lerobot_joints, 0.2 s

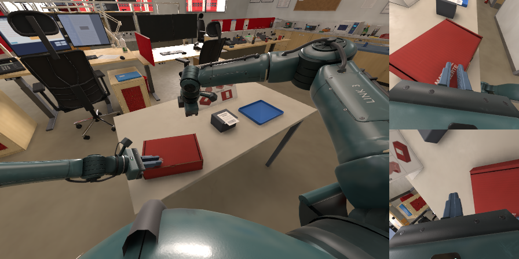R joints 106 29 -112 92 79 -67 -18, 577 -129 203, 42 -4 -91, -90 8 -42, 0. L joints 91 42 -130 108 -136 -6 32, 444 43 89, 25 -81 -53, -96 -30 1, 16. Torso joints 415. Base. Head -16 43. Camera 108 -23 549, 70 -20 -68, -27 -96 0
{"right_j1.pos": 105.7, "right_j2.pos": 28.6, "right_j3.pos": -111.7, "right_j4.pos": 92.0, "right_j5.pos": 78.9, "right_j6.pos": -66.6, "right_j7.pos": -17.8, "right_grip.pos": 0, "left_j1.pos": 91.4, "left_j2.pos": 42.2, "left_j3.pos": -129.7, "left_j4.pos": 107.7, "left_j5.pos": -135.8, "left_j6.pos": -5.7, "left_j7.pos": 31.6, "left_grip.pos": 14, "t1.pos": 415.5, "forward.pos": 0.0, "left.pos": 0.0, "turn_left.pos": 0.0, "pan.pos": -15.9, "tilt.pos": 43.0}

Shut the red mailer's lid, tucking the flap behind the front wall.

{"right_j1.pos": 106.4, "right_j2.pos": 32.4, "right_j3.pos": -114.7, "right_j4.pos": 103.3, "right_j5.pos": 65.8, "right_j6.pos": -64.4, "right_j7.pos": -6.4, "right_grip.pos": 27, "left_j1.pos": 100.1, "left_j2.pos": 39.8, "left_j3.pos": -134.4, "left_j4.pos": 109.0, "left_j5.pos": -133.1, "left_j6.pos": -7.0, "left_j7.pos": 35.5, "left_grip.pos": 14, "t1.pos": 415.3, "forward.pos": 0.0, "left.pos": 0.0, "turn_left.pos": 0.0, "pan.pos": -15.8, "tilt.pos": 43.0}
